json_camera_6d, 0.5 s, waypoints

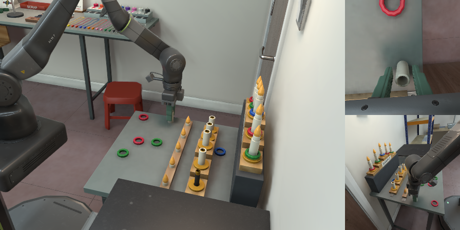R -7 -1 1187, -4 84 54, 24 -52 82, 33. Base. Camera 680, 4 -84 -54
{"arm": {"position": [-0.007, -0.001, 1.187], "rotation": [-0.969, -0.162, 0.186, 0.244, -0.520, 0.819], "gripper": 0.033}, "base": [0.000, 0.000, 0.000]}

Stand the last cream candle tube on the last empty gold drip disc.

{"arm": {"position": [-0.007, -0.003, 1.186], "rotation": [-0.970, -0.154, 0.190, 0.243, -0.521, 0.818], "gripper": 0.018}, "base": [0.000, 0.000, 0.000]}
